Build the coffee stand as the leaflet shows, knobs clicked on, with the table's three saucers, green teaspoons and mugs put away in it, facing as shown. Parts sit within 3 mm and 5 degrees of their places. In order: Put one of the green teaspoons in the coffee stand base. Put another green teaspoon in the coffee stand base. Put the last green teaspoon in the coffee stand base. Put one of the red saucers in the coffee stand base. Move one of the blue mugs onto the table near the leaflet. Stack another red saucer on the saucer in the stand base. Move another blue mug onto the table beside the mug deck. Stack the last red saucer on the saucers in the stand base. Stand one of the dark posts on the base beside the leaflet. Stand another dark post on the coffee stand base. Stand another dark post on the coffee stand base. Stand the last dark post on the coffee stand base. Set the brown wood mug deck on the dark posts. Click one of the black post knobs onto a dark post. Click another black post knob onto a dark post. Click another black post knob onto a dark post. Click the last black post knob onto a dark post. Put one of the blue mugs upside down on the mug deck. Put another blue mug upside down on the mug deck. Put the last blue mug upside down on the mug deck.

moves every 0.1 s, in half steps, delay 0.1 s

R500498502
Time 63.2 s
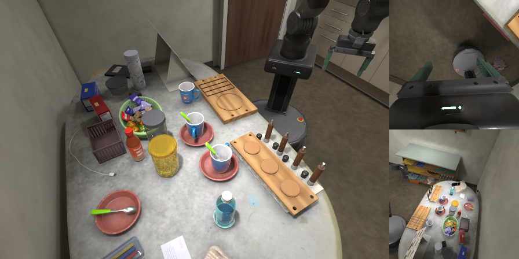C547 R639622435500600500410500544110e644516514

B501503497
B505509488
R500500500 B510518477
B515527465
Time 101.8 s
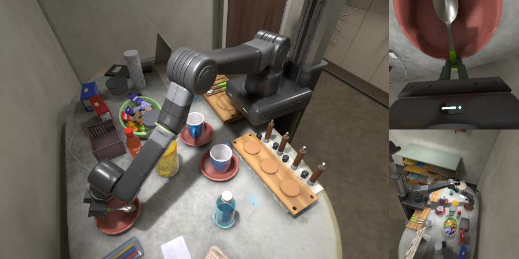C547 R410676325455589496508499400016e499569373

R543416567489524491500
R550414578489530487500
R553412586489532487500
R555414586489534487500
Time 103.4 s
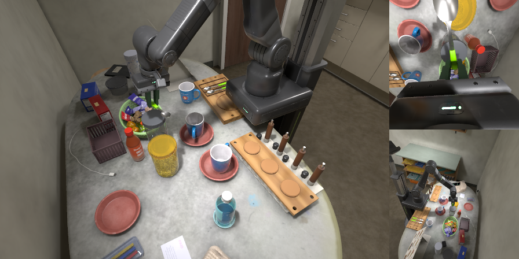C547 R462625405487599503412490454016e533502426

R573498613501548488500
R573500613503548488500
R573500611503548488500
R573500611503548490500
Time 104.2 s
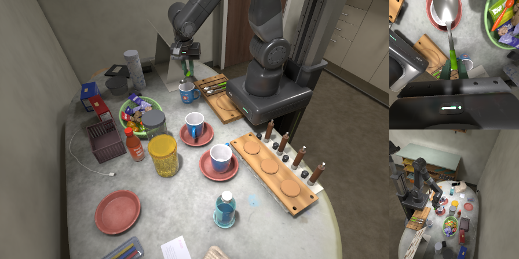C547 R494627454508599508403506525016e547496445

R569536607511546489500
R566546603511544491500
R564556599511540493500
R562566595513540493500
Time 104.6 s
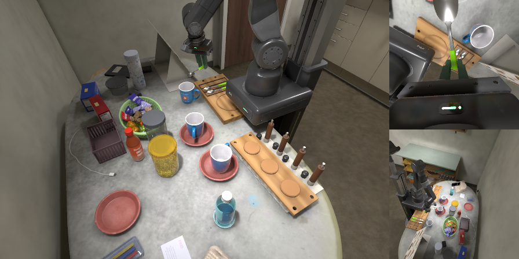C547 R509636477518598510418509556016e537499453

R559572592513538493500
R559576588513536493500
R559576588515536493500
R555576586516534495500
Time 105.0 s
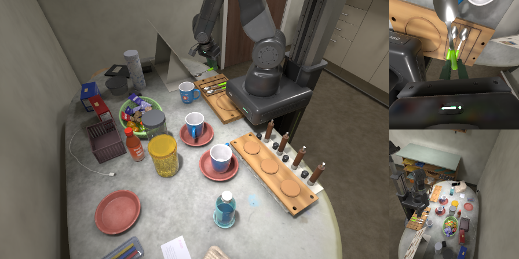C547 R523652497527596512438508578016e518509471

R550576578514530495500
R543572565512526495500
R530560544510518497500
R516546523506510500500
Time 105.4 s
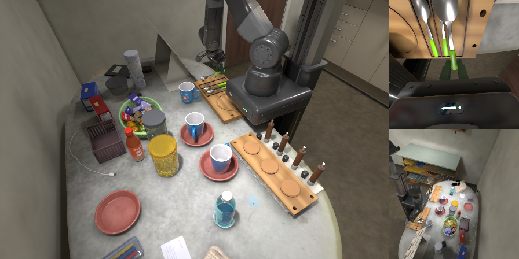C547 R533668513534593514457502590016e511525496

R507524508502504502500
hold
hold
hold
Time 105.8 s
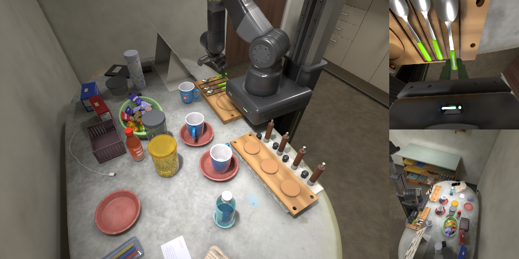C547 R534672514534593514459501591016e511527501

hold
hold
R500502498
R500502496
hold
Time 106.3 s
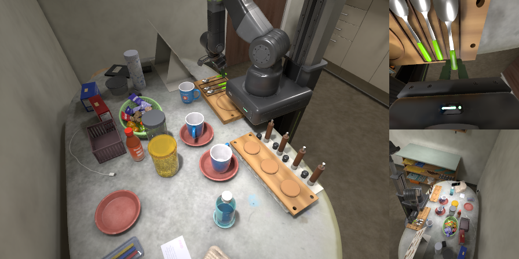C547 R534673514534593514459501591016e510528501

hold
hold
R496512496502502498500
R491524493504502496500
R494526494
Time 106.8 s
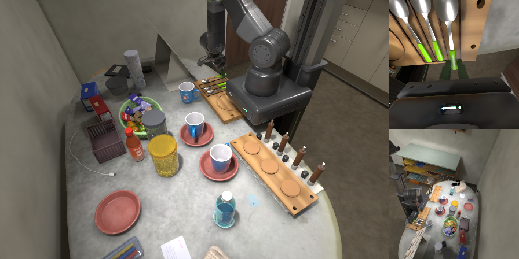C547 R534674514535592515460500592016e507531502

R498520496500500500510
R500510498500500500504
hold
hold
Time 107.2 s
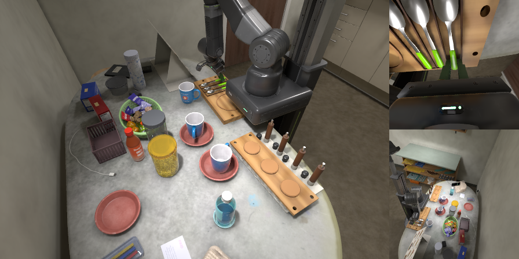C547 R533678513537592516460500592016e505534503

hold
hold
hold
R494478496
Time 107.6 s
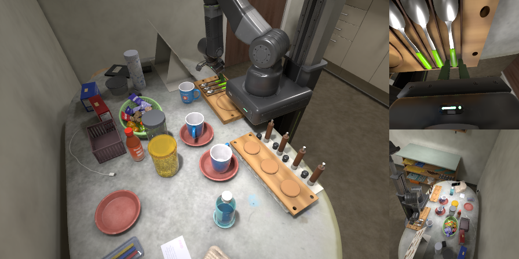C547 R533678513536592516460500592020e505534503

R487456487500496500500
R479442462496486502500
R473434440492474503500
R470428422490462503500
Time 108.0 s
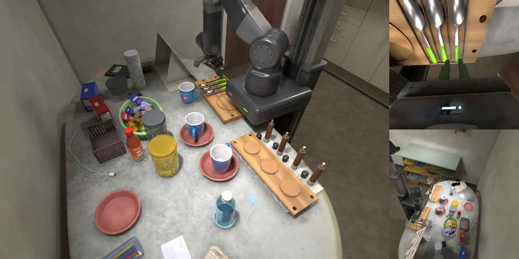C547 R528666506533593517450502587020e507521485

R467426412488456503500
R467426408488454503500
R467426408490454503500
R467426406492452503500
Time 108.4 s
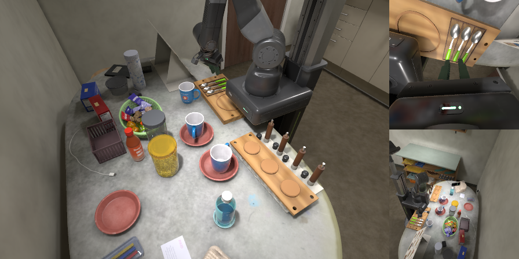C547 R520649486524595520423506564020e521505457

R464428405492452503500
R462436401492450501500
R460446399492446501496
R457456393494444500500
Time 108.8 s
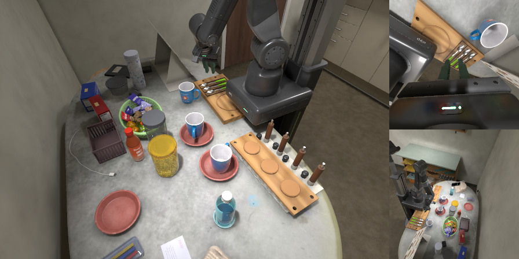C547 R512635464514596523405507529020e544497443

R455464389496444502500
R453474387498442502500
R453484385500440500500
R453494383502440500500
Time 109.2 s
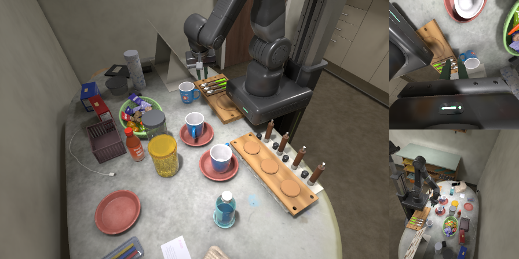C547 R502629439502597526401507485016e550496436

R453498383504440500500
R451500384506440500500
R451500384508440499500
R451500384510440497500
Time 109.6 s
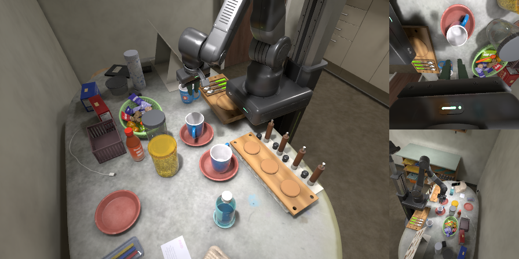C547 R492629413490595529419509442016e545499423

R453500383512440497500
R453500383512440499500
R451500384514442499500
R453504385518442497500
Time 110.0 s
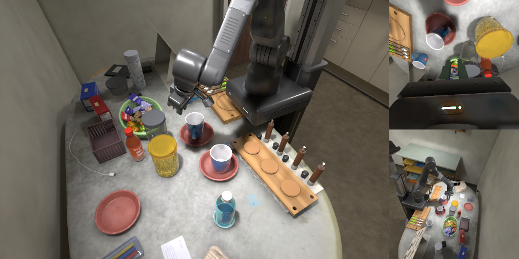C547 R482628387479592532453519414016e540506408

R453510385518442497500
R455520387520444496500
R455528391522446496500
R457540393522448496500
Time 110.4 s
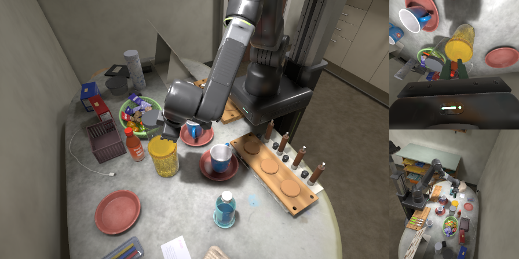C547 R472633361467588535494535407016e535518390

R458550397522452496500
R460560403522454496500
R463566407522456496500
R463570409524458496500
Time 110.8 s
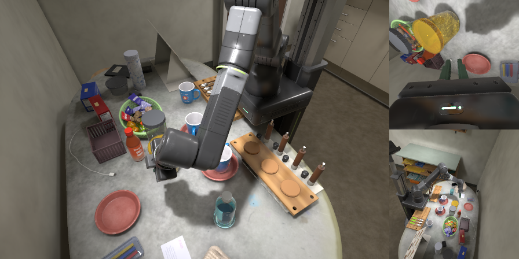C547 R463645339458583537527550418016e530537371

R463574413524458496500
R463576415524460494500
R463574417524462494500
R462572429522466496500
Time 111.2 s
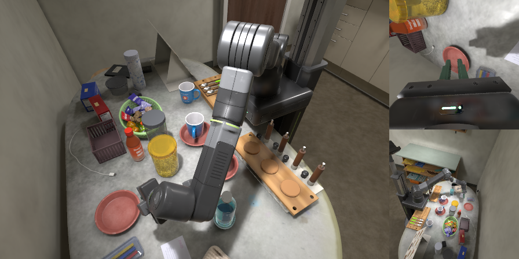C547 R455662319450578539552562441016e527563357

R464568445518472499500
R468554470512482499500
R473538494506490500500
R484520505
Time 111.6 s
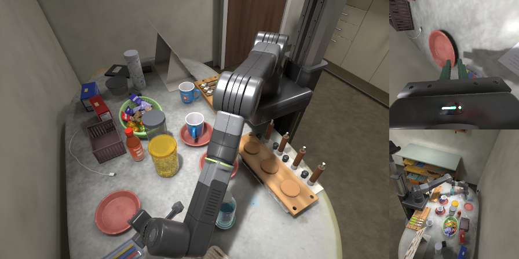C547 R448674311446574539561567457016e524583352

R494506504
hold
hold
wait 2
R500496504
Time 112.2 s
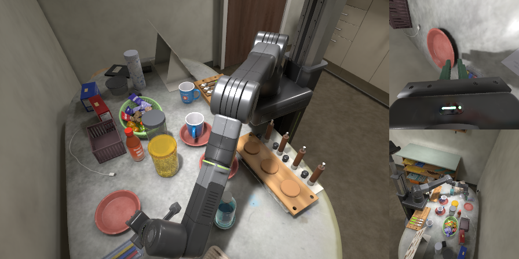C547 R447675311446574539561567457016e523584352

R500496506
hold
hold
hold
R493510509
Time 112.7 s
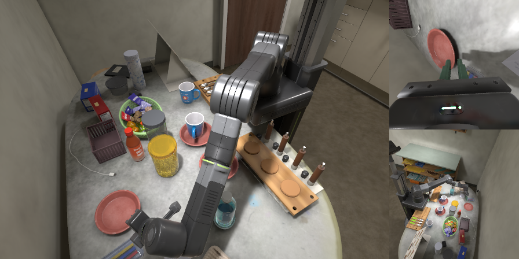C547 R447675311446574539561567457016e523583353

R483522515
R479528518
R481526516
R485520513
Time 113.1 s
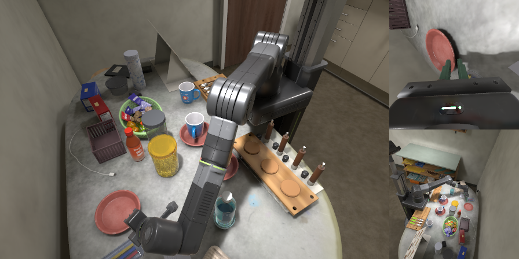C547 R444680314446574539561567457016e520587353

R489516511
R492508507
R498500504
hold
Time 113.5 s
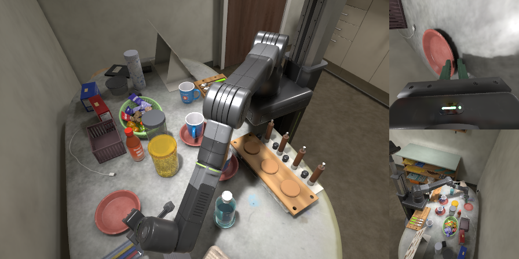C547 R441683315446574539561567457016e519589354

R502496502500500500484
hold
hold
hold
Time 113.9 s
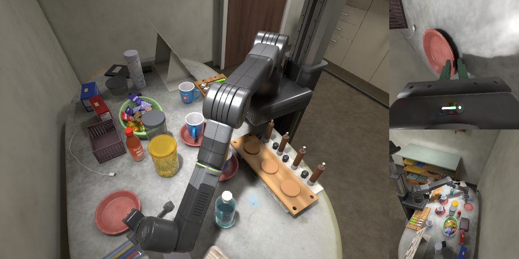C547 R441683316446574539561567457005e519589354

hold
hold
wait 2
R500482502
R500458502
